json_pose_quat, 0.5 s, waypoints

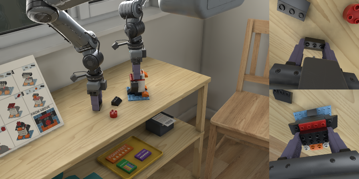R 322 1 107, 0 -1 -100, 76 -65 0, 62. L 362 206 19, 0 0 -100, -58 81 0, 46. Base. Camera -604 937 719, 63 -62 -47, -72 -70 -3
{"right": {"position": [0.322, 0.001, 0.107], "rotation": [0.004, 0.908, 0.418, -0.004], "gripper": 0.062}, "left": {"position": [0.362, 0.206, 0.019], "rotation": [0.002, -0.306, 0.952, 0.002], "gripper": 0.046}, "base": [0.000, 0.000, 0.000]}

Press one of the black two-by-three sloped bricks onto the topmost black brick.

{"right": {"gripper": 0.077}, "left": {"position": [0.362, 0.206, 0.018], "rotation": [0.002, -0.306, 0.952, 0.001], "gripper": 0.037}}
